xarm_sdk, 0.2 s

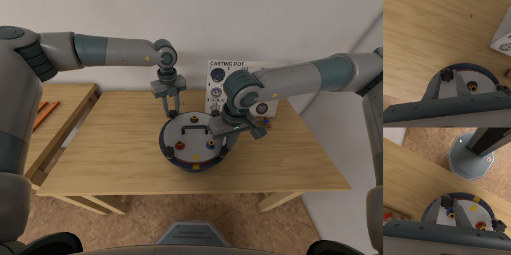R 414 -107 159, 0 0 -100, -35 94 0, 38. L 606 102 159, 0 0 -100, 47 -88 0, 37. Base. Camera 134 2 606, 65 2 -76, 2 -100 0
right.set_servo_cartesian([413.5, -106.9, 159.3, 179.9, 0.2, -159.5])
right.set_gripper_position(250)
left.set_servo_cartesian([606.1, 101.5, 159.0, -179.8, 0.0, 28.3])
left.set_gripper_position(248)
base.move(0.0, 0.0, 0.0)

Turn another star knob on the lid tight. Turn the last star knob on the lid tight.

right.set_servo_cartesian([412.6, -107.0, 159.5, 180.0, 0.1, -197.0])
right.set_gripper_position(186)
left.set_servo_cartesian([606.1, 102.3, 159.0, -179.8, 0.0, -9.2])
left.set_gripper_position(183)
base.move(-0.1, 0.1, 0.0)
